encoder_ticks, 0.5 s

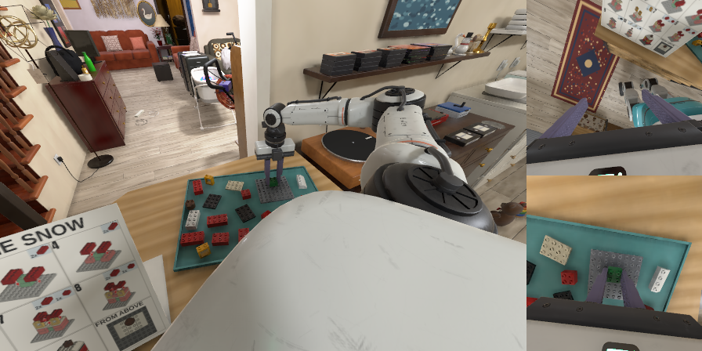R joints 97 91 -112 90 90 -76 48, 356 -574 41, 0 0 -100, -75 -66 0, 30. L joints -2 128 44 120 -37 99 -129, 269 258 382, 0 0 -100, 0 -100 0, 128. Torso joints 375. Base. Head -60 40. Camera 112 -74 533, 38 -66 -65, -87 -50 0
3157,3081,775,3071,3074,1189,2592,30,2020,3501,2554,3409,1628,3173,575,128,375,0,0,2048,1363,2505

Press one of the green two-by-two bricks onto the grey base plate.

3152,3077,773,3073,3067,1193,2599,20,2020,3501,2554,3409,1628,3173,575,128,375,0,0,2048,1364,2505
